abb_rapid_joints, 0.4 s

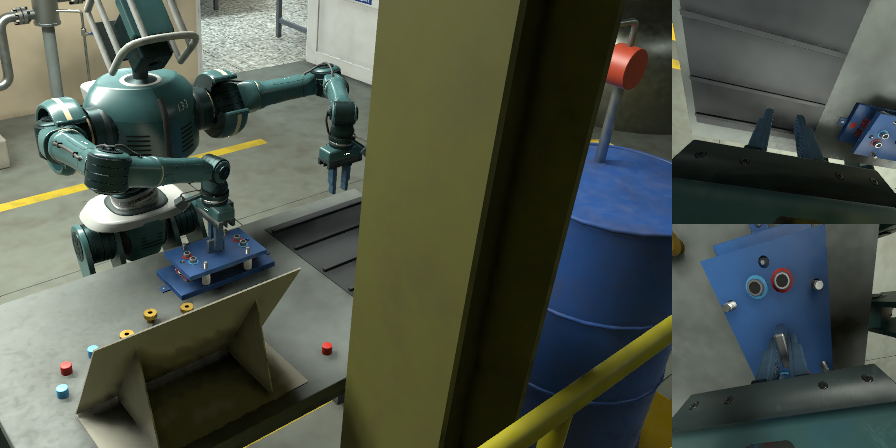R joints 99 5 -107 113 -87 72 16, 297 42 76, 0 0 -100, -100 0 0, 12. L joints 127 83 -121 118 -83 93 34, 359 382 168, -1 0 -100, -1 -100 0, 30. Torso joints 412. Base. Camera 1640 -743 1041, -65 57 -50, 63 77 6
T_ROB_R: MoveAbsJ [99.3,5.0,-106.7,113.0,-87.5,71.9,16.5], vmax, fine, tool0;
T_ROB_R: g_MoveTo 11.9;
T_ROB_L: MoveAbsJ [126.9,82.8,-120.9,118.1,-83.2,93.3,33.7], vmax, fine, tool0;
T_ROB_L: g_MoveTo 30.1;
Set_torso [411.9];
Set_base [0.0,0.0,0.0];

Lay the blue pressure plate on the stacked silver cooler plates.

T_ROB_R: MoveAbsJ [99.2,5.0,-106.8,112.9,-87.5,71.9,16.4], vmax, fine, tool0;
T_ROB_R: g_MoveTo 29.9;
T_ROB_L: MoveAbsJ [126.9,82.8,-121.0,118.1,-83.2,93.2,33.7], vmax, fine, tool0;
Set_base [0.2,0.0,0.0];
